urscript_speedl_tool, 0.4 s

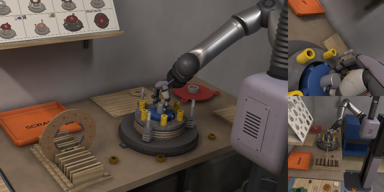R 101 563 1170, 5 100 4, -59 0 81, 20, tips 13 23 104, 20 55 106, 4 56 104, -8 36 47. Base. Camera 676, 3 41 91, 100 -8 0

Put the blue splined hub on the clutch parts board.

speedl(in_tool([-0.003, 0.000, -0.045, 0.00, 0.00, 0.00]), a=5)
rq_move(239)
set_thumb([0.000, 0.000, 0.000])
set_index([0.000, 0.000, 0.000])
set_middle([0.000, 0.000, 0.000])
set_ring([0.000, 0.000, 0.000])
set_base([0.000, 0.000, 0.000])
